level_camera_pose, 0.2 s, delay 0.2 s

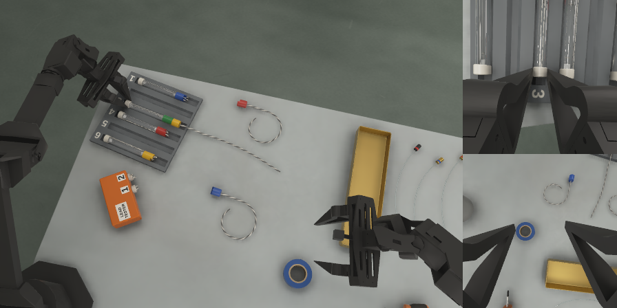R 167 784 128, -56 82 9, 6 -7 100, 66. L -276 944 514, 40 90 -18, -41 0 -91, 17. Camera 1785, 0 93 36, 100 0 0
R542696282444582509506493600066 L431736379540590482459500409017

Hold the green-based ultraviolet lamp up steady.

R533700291449583522513482597049 L431728378540590483461500408007
